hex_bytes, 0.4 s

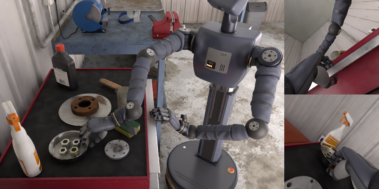R -213 733 694, -50 85 -16, -81 -53 -26, 14, tips 15 32 124, 21 62 125, 4 61 126, -12 61 122, -28 64 109. L 52 805 946, -100 6 -2, 6 100 0, 33, tips 15 -23 124, 21 -70 125, 4 -72 125, -12 -71 122, -28 -72 109. Camera 877, 0 58 82, 100 0 0

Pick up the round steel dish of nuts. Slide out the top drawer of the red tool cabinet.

8047E9836800800800FC48028428018007A580280078A8037FF79C802801811801800800817800800800C578027C080180085C80180184A80080085F8007FE85E801
